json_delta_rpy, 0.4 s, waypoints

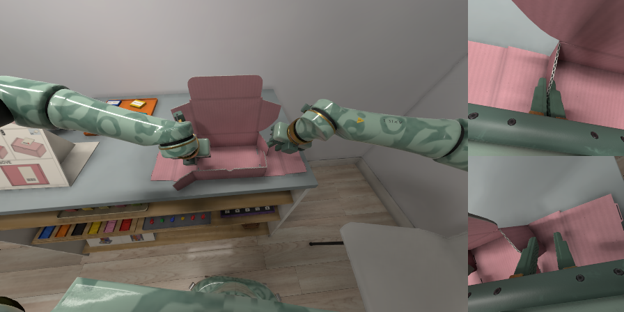R 560 -93 40, 38 33 -87, 4 -94 -34, 26. L 506 165 28, 49 7 -87, 16 -99 1, 2. Base. Head 6 52. Camera 182 7 447, 62 6 -78, 10 -100 0

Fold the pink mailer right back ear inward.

{"right": {"position": {"x": -19.2, "y": 51.4, "z": -4.3}, "rotation": {"roll": -15.0, "pitch": -5.8, "yaw": 4.7}, "grip": 0.00}, "left": {"position": {"x": 0.5, "y": 1.9, "z": -10.8}, "rotation": {"roll": -0.5, "pitch": 1.3, "yaw": 0.0}, "grip": 0.00}, "head": {"pan": 0.1, "tilt": 0.0}}
